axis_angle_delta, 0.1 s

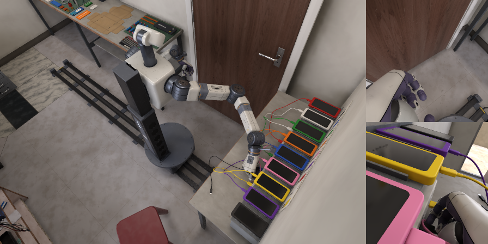R 61 -794 824, -2 -42 -91, -99 -11 7, 2, tips 17 36 105, 18 63 109, 6 44 66, -10 42 59, -22 41 52. L 366 63 782, -51 -44 -74, -86 21 47, 14, tips 17 -26 106, 17 -67 108, 7 -43 74, -10 -40 66, -21 -39 60. Base. Camera -444 -923 2104, 31 45 -84, 72 -69 -10

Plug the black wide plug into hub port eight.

right position: -0.3 -0.1 -0.1; rotation: 1.00 0.02 0.00 0.4; gripper: 1.4; thumb: 0.0 -1.1 0.3; index: 0.0 0.5 -0.2; middle: 0.0 0.0 0.6; ring: 0.0 -0.2 0.7; little: 0.0 -0.1 0.4
left position: -0.1 0.0 0.0; rotation: 0.31 -0.95 -0.05 0.1; gripper: 1.5; thumb: 0.0 0.1 0.1; index: 0.0 0.0 0.0; middle: 0.0 0.0 0.0; ring: 0.0 0.0 0.0; little: 0.1 0.0 -0.1
base: 0.0 0.0 0.0
